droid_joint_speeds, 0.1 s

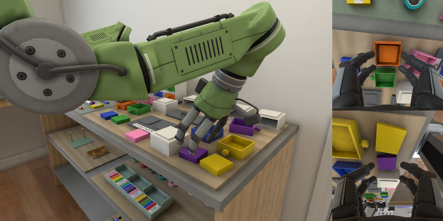R joints 20 -22 50 75 84 -148 -138, 404 -216 59, -4 42 -91, -100 -8 0, 57, tips 18 -36 147, 18 36 146, -18 36 146, -18 -36 146. L joints 7 -2 45 61 133 131 -50, 520 251 60, 0 0 -100, 100 8 0, 58, tips 18 37 147, 18 -37 147, -18 -36 147, -18 36 147. Torso joints 733. Base. Camera 56 -479 275, 66 69 -32, 72 -70 -2

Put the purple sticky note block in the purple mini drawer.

[-0.01, 0.16, -0.31, 0.00, -0.22, 0.24, -0.29, 0.55, 0.000, 0.011, -0.003, 0.000, -0.012, 0.000, 0.000, -0.012, 0.000, 0.000, 0.012, 0.000, -0.05, -0.20, 0.10, 0.23, 0.03, 0.20, 0.30, 0.51, 0.000, 0.000, 0.000, 0.000, 0.000, 0.000, 0.000, 0.000, 0.000, 0.000, 0.000, 0.000, 0.001, 0.000, 0.000, 0.00]
